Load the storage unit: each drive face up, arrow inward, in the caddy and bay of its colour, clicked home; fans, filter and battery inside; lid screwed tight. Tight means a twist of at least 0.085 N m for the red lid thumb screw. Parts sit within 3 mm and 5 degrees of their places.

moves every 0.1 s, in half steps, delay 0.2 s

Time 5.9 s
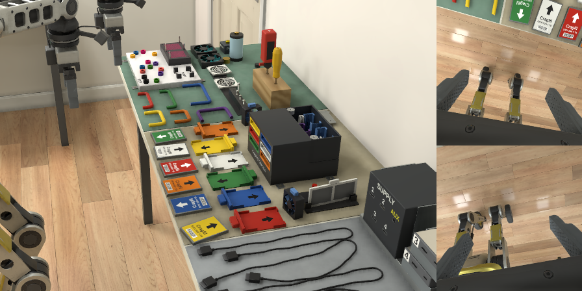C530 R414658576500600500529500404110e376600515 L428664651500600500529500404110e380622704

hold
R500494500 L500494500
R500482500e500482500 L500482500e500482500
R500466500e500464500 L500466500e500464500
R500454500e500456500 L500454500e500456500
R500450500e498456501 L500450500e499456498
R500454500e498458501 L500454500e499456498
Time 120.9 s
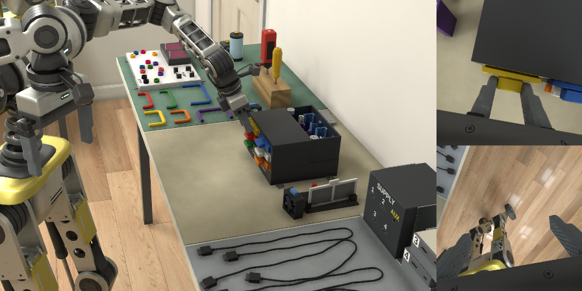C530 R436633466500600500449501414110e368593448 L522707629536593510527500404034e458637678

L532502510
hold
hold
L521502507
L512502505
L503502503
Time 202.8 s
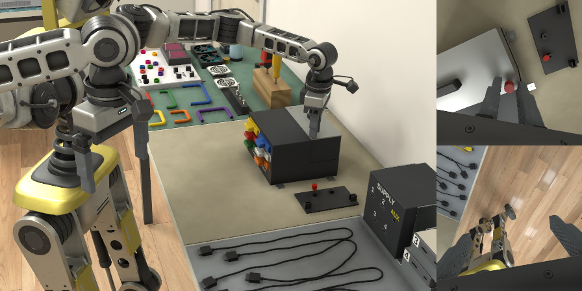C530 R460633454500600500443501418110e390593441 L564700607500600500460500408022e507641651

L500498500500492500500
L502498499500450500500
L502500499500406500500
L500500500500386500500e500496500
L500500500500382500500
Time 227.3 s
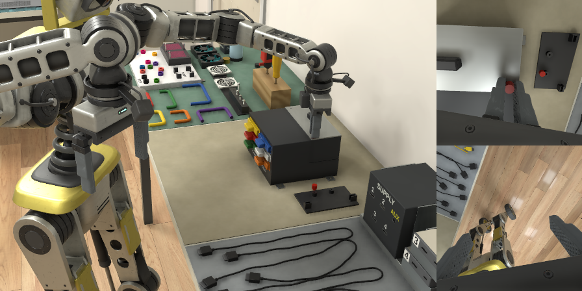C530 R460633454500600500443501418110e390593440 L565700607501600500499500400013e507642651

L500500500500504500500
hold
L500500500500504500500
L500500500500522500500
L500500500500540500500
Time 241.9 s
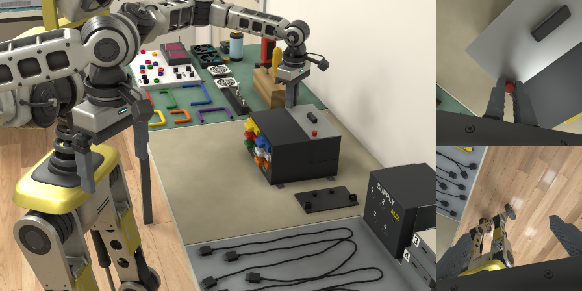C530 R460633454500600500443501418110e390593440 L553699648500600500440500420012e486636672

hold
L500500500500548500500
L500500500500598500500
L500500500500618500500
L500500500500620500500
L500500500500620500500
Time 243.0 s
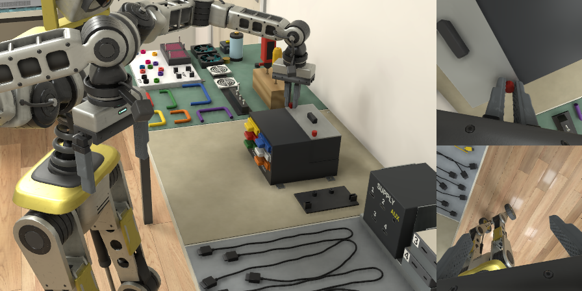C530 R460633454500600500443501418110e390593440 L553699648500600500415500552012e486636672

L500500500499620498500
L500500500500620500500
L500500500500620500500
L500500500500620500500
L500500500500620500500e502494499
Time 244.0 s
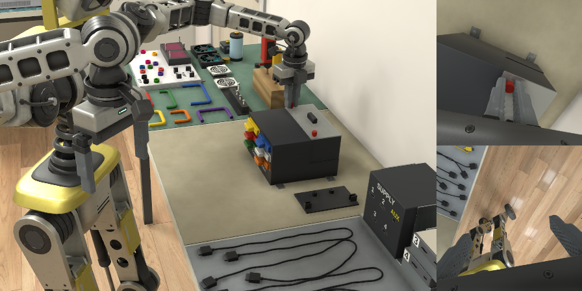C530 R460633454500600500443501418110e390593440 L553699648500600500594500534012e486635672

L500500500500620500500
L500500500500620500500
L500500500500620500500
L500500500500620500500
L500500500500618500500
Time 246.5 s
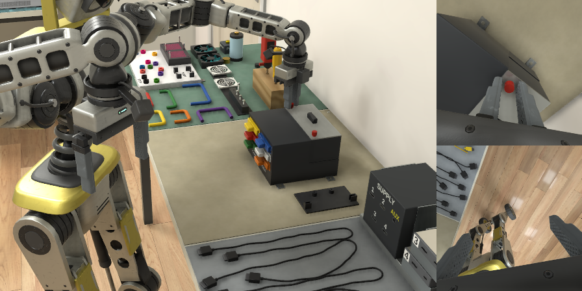C530 R460633454500600500443500418110e390593441 L553699648500600499566500575021e486636672

L500500500500380500500
L500500500500380500500
L501500502500380500500
L501500502500380500500
L500500500501380502500
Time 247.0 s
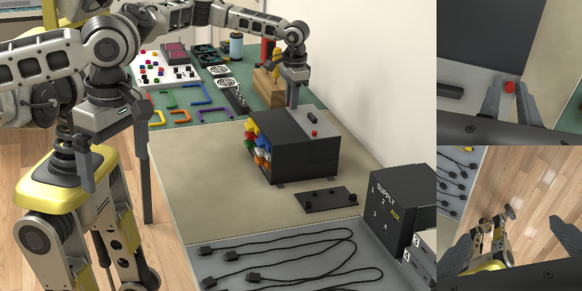C530 R460633454500600500443501418110e390593441 L553699648500600500461501592021e486636672

L499500498501382502500e500492500
L500500500500382500500
L500500500500380500500
L498502501500380500500
L500500500500380500500
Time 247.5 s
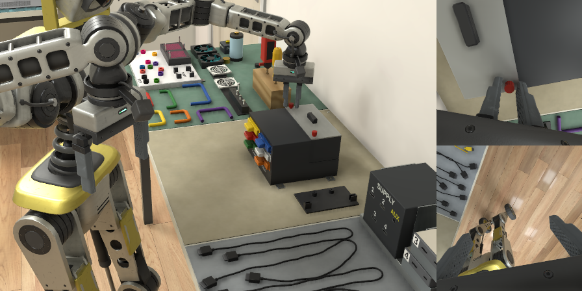C530 R460633454500600500443500418110e390593440 L554699648500600500400500506021e486635672

L500498500500390500485
L500500500500432500500
L500500500500476500500
hold
L500500500500500500500
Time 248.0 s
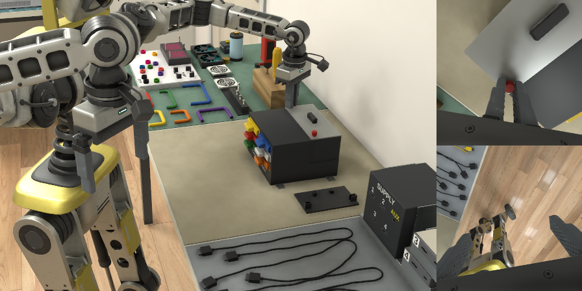C530 R460633454500600500443501418110e390593440 L553699648500600500438500421012e486636672

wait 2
L500502500500548500500
L500502500500598500500
L500502500500618500500
L500502500500618500500
L500502500500620500500
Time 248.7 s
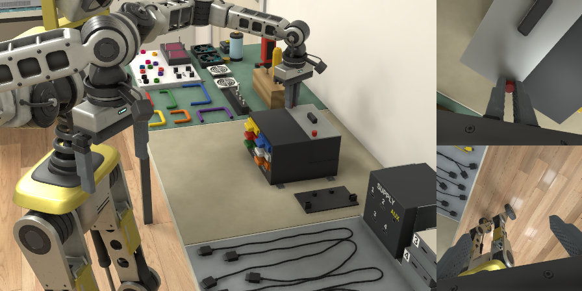C530 R460633454500600500443501418110e390593440 L553699648500600500416500446012e486636672

L500502500500620500500
L500502500500620500500
L500502500500620500500
L500502500500620500500
L500502500500620500500
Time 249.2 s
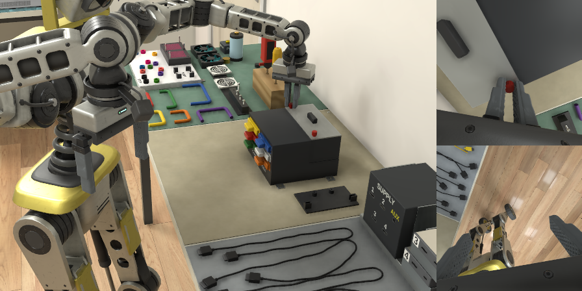C530 R460633454500600500443501418110e390593440 L553699648500600500415500552012e486636672

L500502500500620500500
L500500500500620500500
L500502500500620500500
L500502500500620500500
L500502500500620500500
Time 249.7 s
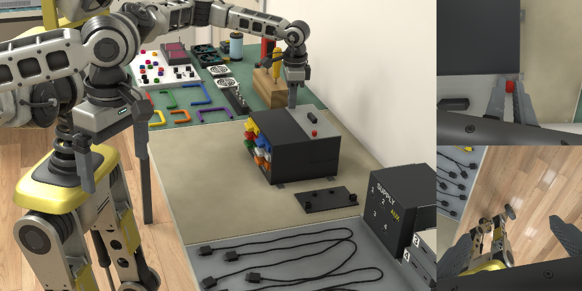C530 R460633454500600500443501418110e390593440 L553699648500600500510500599012e486636672

L500500500500620500500
L500500500500620500500
L500502500500620500500e499490502
L500500500500620500500
L500500500500620500500
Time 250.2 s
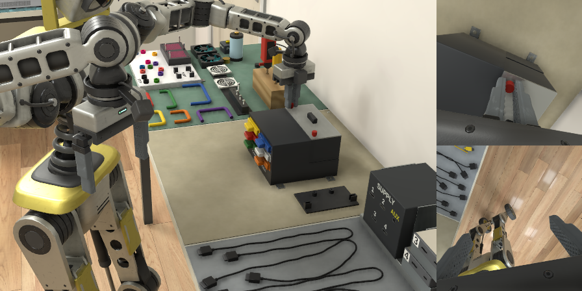C530 R460633454500600500443501418110e390593440 L553699648500600500594500534012e486636672

L500500500500620500500
L500500500500620500500
L500500500500620500500
L500500500500620500500
L500500500500618500500
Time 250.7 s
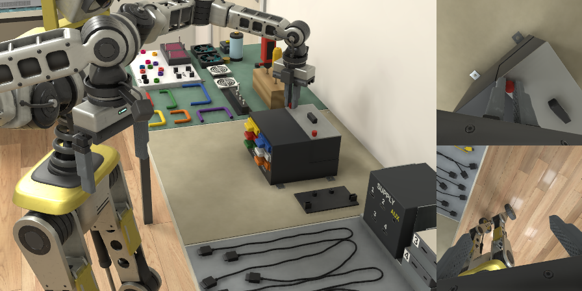C530 R460633454500600500443501418110e390593441 L553699648500600500571500430012e486635672

L500500500500610500510
L500500500500568500509
L500500500500524500500
hold
L500502500500492500500
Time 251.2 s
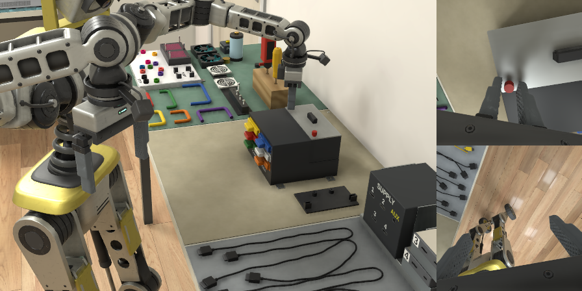C530 R460633454500600500443500418110e390593441 L553699648500600500484500401021e486635672

L500502500500452500500
L500500500500406500500
L500498500500384500500
L500500500500382500500
L500500500500382500500
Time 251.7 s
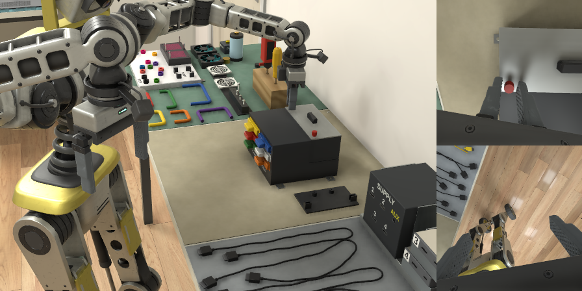C530 R460633454500600500443501418110e390593441 L553700648500600500517500402021e486635672

L500500500500380500500
L500500500500380500500
L500500500500380500500
L500500500500380500500
L500500500500380500500e502494499
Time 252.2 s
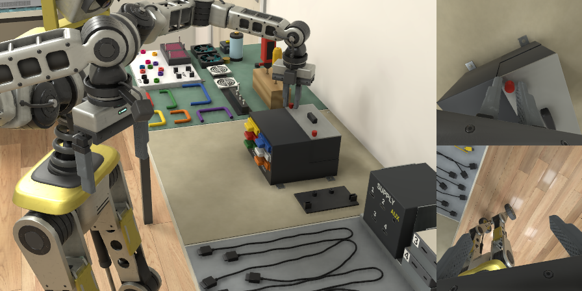C530 R460633454500600500443501418110e390593441 L553700648500600500596500472021e486636672

L500500500500380500500
L502500501499380498500
L500502500500380500500
L500500500500380500500
L500500500500380500500
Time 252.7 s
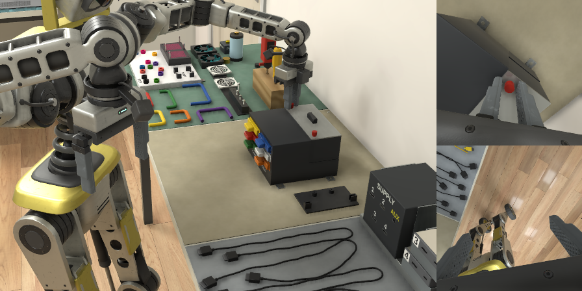C530 R460633454500600500443501418110e390593440 L553700648500600500567500575021e486635672

L500500500500380500500
L500500500500380500500
L500500500500380500500
L500500500500380500500
L500500500500380500500
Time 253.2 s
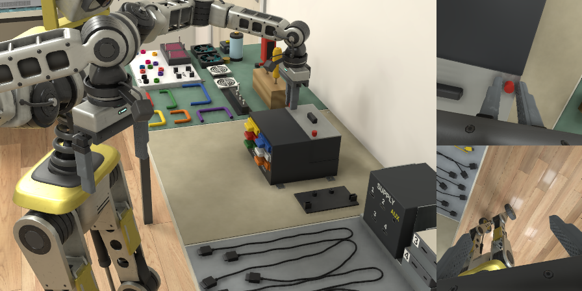C530 R460633454500600500443501418110e390593440 L553700648500600500461500592021e486636672

L500500500500380500500
L500500500500380500500
L500500500500380500500
L499500498498382501500
L500500500498382501500e504496499
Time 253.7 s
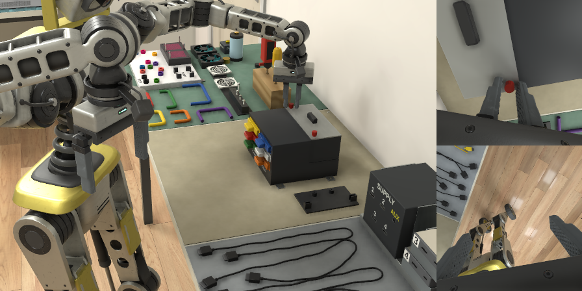C530 R460633454500600500443501418110e390593440 L553700648501600500400501505021e486636672

L500500500500390500485
L500498500500430500500
hold
hold
hold
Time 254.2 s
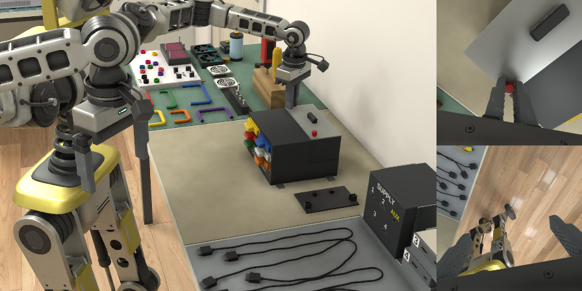C530 R460633454500600500443500418110e390593440 L553699648500600500439500421012e486636672

hold
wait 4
L498498501500548500500
L498498501500596500500
L498498501500616500500
L499500502500620500500
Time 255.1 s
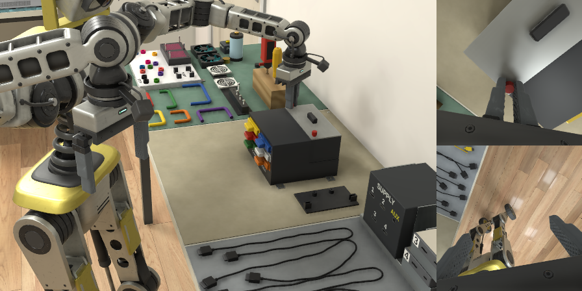C530 R460633454500600500443500418110e390593440 L553699648500600500429500429012e486636672

L499498502500620500500
L499498502502620499500
L501498502502620499500
L501498502500620500500
L501498502500620500500
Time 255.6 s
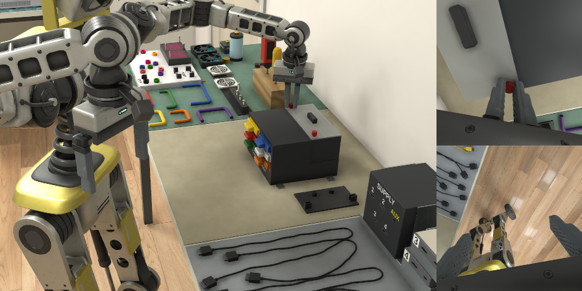C530 R460633454500600500443500418110e390593440 L553700648500600500405500532012e486636672

L501498502500620500500
L501498502499618498500
L500498500499618498500
L500498500500620500500
L500498500500620500500e501490502
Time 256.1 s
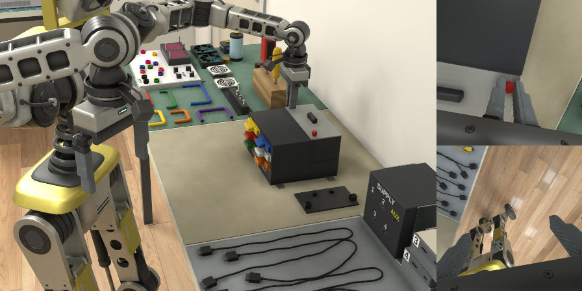C530 R460633454500600500443501418110e390593440 L553700648500600500487500599012e486636672

L500498500500620500500
L500498500500620500500
L500498500500620500500
L500498500500620500500
L500498500500620500500
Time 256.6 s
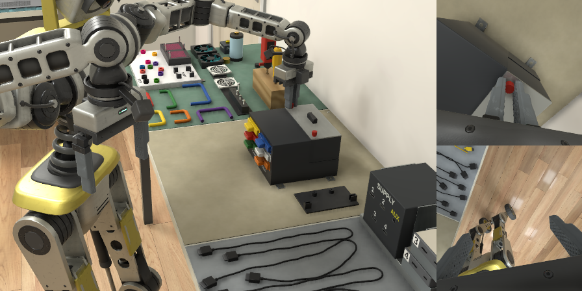C530 R460633454500600500443500418110e390593441 L553700648500600500589500545012e486635672

L500498500500620500500
L498498501500620500500
L498498501500620500500
L498498501500620500500
L498498501500620500500
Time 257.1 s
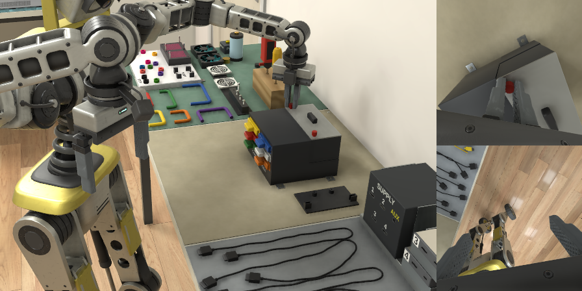C530 R460633454500600500443500418110e390593441 L553700648500600500585500448012e486635672

L498498501500620500500
L498498501500610500510
L498498501500568500509
L498498501500524500500
hold
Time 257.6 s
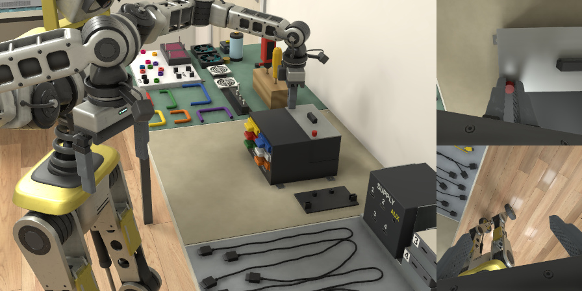C530 R460633454500600500443500418110e390593441 L553700648500600500493500400020e486636672

L500502500500492500500
L500502500500450500500
L500500500500406500500
L500500500500386500500
L500500500500382500500
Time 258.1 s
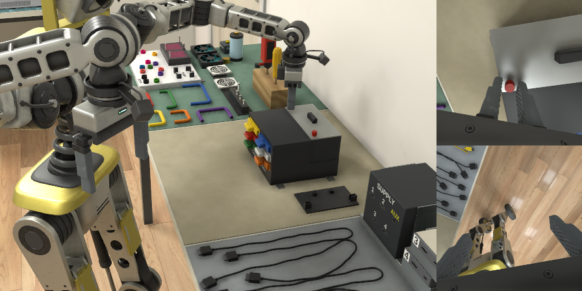C530 R460633454500600500443501418110e390593441 L553700648500600500497500400021e486636672

L500500500500380500500
L502500499500380500500e500492500
L502500499500380500500
L500500500500380500500
L498502501498380501500
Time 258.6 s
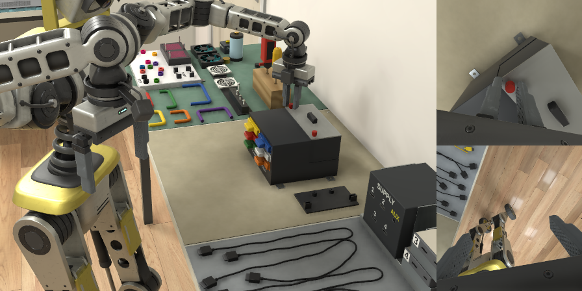C530 R460633454500600500443500418110e390593441 L553700648500600500588500452021e486635672

L500500500500380500500
L500498500500380500500
L500500500500380500500
L500500500500380500500
L500500500500380500500
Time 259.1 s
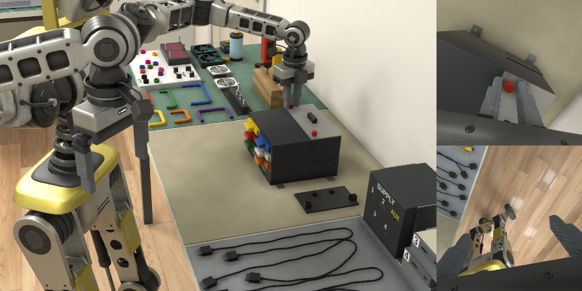C530 R460633454500600500443501418110e390593440 L553699648500600500581500558021e486635672

L500500500500382500500
L500500500500382500500
L500500500500380500500
L500500500500380500500
L500500500500380500500
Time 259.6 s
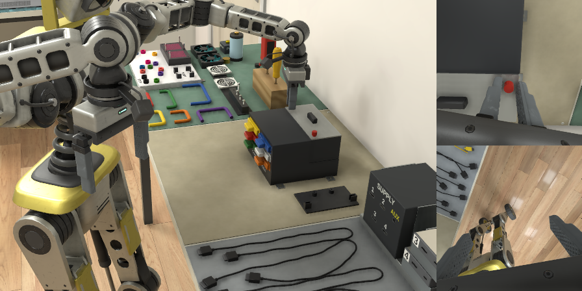C530 R460633454500600500443501418110e390593440 L553700648500600499483501599021e486636672

L500500500500380500500
L500500500501380502500
L500500500501380502500
L500500500500380500500
L500500500500380500500
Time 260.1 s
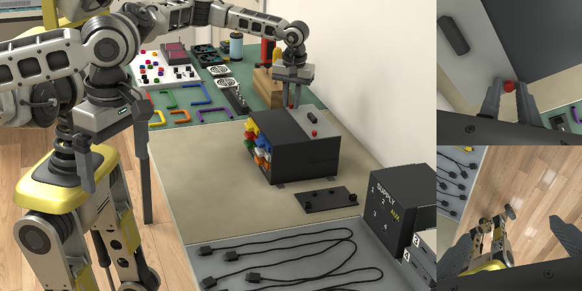C530 R460633454500600500443501418110e390593440 L553699648500600500404500527021e486636672

L500500500500380500500e502496499
L500500500500390500485
L500500500500432500500
L500500500500476500500
hold
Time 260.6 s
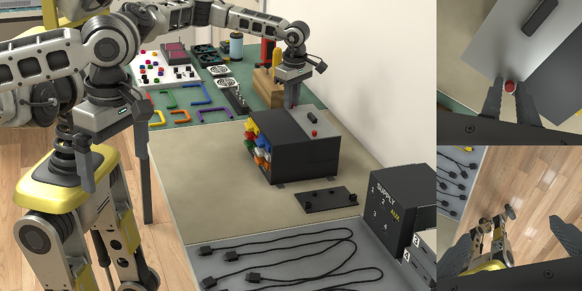C530 R460633454500600500443500418110e390593440 L553699648500600500432500427013e486636672

hold
hold
L500500500500538500500
L500500500500578500500
L500500500500602500500
L500500500500612500500
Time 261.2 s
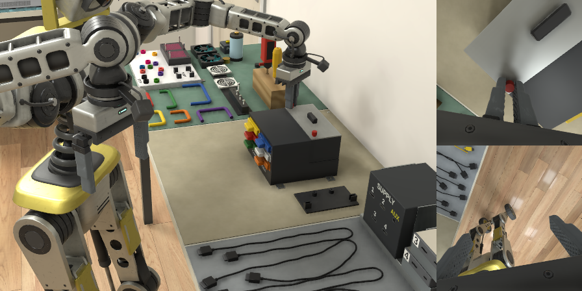C530 R460633454500600500443501418110e390593440 L553699648500600500432500427012e486636672

L500500500500618500500
L500500500500620500500
L500500500500620500500
L500500500500620500500
L498500501500620500500
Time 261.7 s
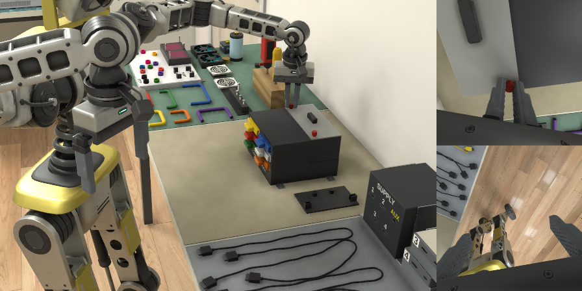C530 R460633454500600500443501418110e390593440 L553700648500600500402500522012e486636672

L498500501500620500500
L498500501500620500500
L498500501500620500500
L498500501500620500500
L498500501500620500500e499490502
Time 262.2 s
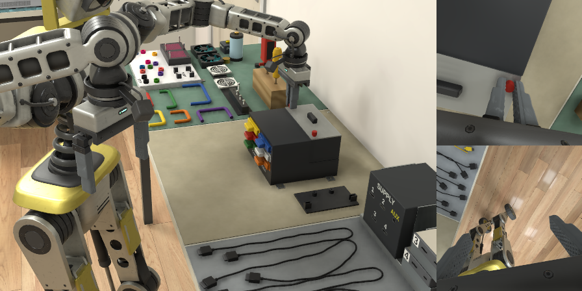C530 R460633454500600500443500418110e390593440 L554700648500600500478500597012e486636672

L498500501500620500500
L498500501500620500500
L499500502500620500500
L499500502500620500500
L499500502500620500500
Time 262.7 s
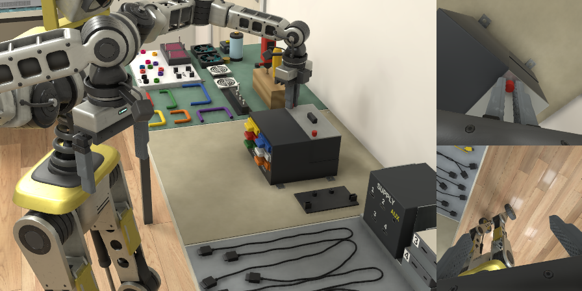C530 R460633454500600500443501418110e390593440 L553700648500600499578500562012e486635672

L498500501502620499500
L500500500502620499500
L498500499501622502500
L498500499501622502500
L498500501500620500500
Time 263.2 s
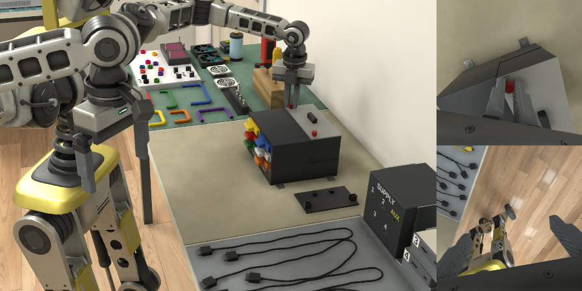C530 R460633454500600500443500418110e390593440 L553700648501600500590499457013e486635672

L501500502500608500500
L501500502500592500500
L500500500500556500500
hold
hold
